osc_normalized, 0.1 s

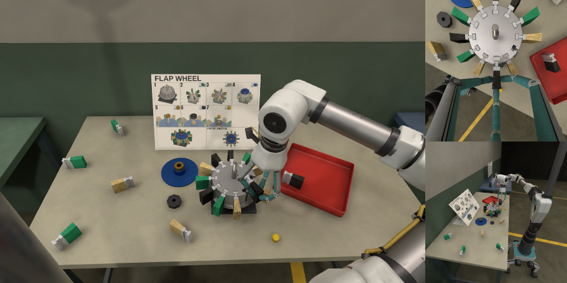R 406 -242 150, 3 2 -100, -1 -100 -2, 16, tips 0 -14 198, 13 8 199, -11 7 199. Base. Camera -2 -86 752, 72 -4 -69, -5 -100 1

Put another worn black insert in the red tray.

[0.077, -0.096, 0.016, 0.000, -0.001, 0.055, 0.99, 0.000, 0.000, 0.000, 0.000, 0.000, 0.000, 0.000, 0.000, 0.000, 0.000, 0.000, 0.000]
